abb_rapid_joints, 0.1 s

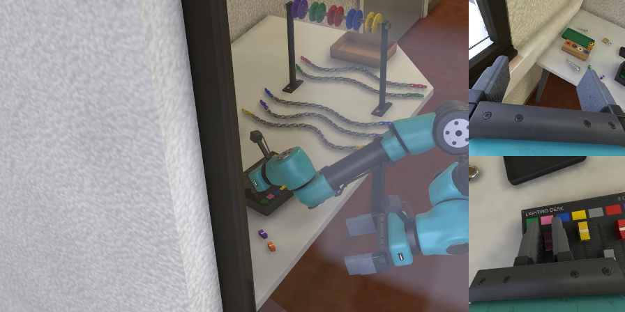R joints -14 92 34 -92 41 -84, 968 -5 56, 77 -30 -57, -37 -93 -1, 17. L joints 8 20 130 12 -52 154, 589 407 286, 94 22 -26, 23 -97 0, 94. Camera 344 1429 1261, 34 -74 -58, -93 -36 -8
T_ROB_R: MoveAbsJ [-14.4,92.5,33.6,-91.7,40.6,-84.0], vmax, fine, tool0;
T_ROB_R: g_MoveTo 16.5;
T_ROB_L: MoveAbsJ [8.0,20.2,130.4,11.7,-51.5,154.4], vmax, fine, tool0;
T_ROB_L: g_MoveTo 94.0;

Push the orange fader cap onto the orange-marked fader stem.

T_ROB_R: MoveAbsJ [-14.7,88.9,38.9,-92.5,40.5,-82.6], vmax, fine, tool0;
T_ROB_L: MoveAbsJ [7.5,20.9,129.0,12.9,-48.0,151.5], vmax, fine, tool0;
T_ROB_L: g_MoveTo 54.0;
